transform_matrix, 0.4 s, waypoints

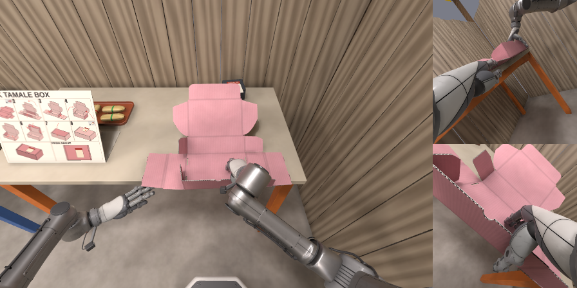R 517 -62 796, 5 0 -100, 98 20 5, 101, tips 9 -6 133, 25 111 135, 6 113 136, -11 113 131. L 443 305 700, 35 -55 -76, -41 64 -65, 39, tips 30 -105 101, 29 -155 105, 5 -165 110, -19 -156 105. Base. Head 0 49. Camera 129 2 1458, 66 0 -75, 1 -100 0
right matrix: -0.205 0.978 0.045 0.517 0.979 0.205 0.005 -0.062 -0.005 0.045 -0.999 0.796; gripper: 0.101; thumb: 0.009 -0.006 0.133; index: 0.025 0.111 0.135; middle: 0.006 0.113 0.136; ring: -0.011 0.113 0.131
left matrix: -0.845 -0.406 0.347 0.443 -0.534 0.642 -0.551 0.305 0.001 -0.651 -0.759 0.700; gripper: 0.039; thumb: 0.030 -0.105 0.101; index: 0.029 -0.155 0.105; middle: 0.005 -0.165 0.110; ring: -0.019 -0.156 0.105
base: 0.000 0.000 0.000
head: 0.006 0.852

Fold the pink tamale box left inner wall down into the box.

right matrix: -0.205 0.979 0.000 0.517 0.979 0.205 0.000 -0.062 0.000 0.000 -1.000 0.787; gripper: 0.084; thumb: 0.009 -0.004 0.134; index: 0.025 0.110 0.135; middle: 0.006 0.101 0.136; ring: -0.011 0.111 0.131
left matrix: -0.875 -0.360 0.323 0.475 -0.483 0.648 -0.588 0.300 0.002 -0.671 -0.742 0.751; gripper: 0.040; thumb: 0.031 -0.104 0.101; index: 0.029 -0.155 0.104; middle: 0.004 -0.166 0.110
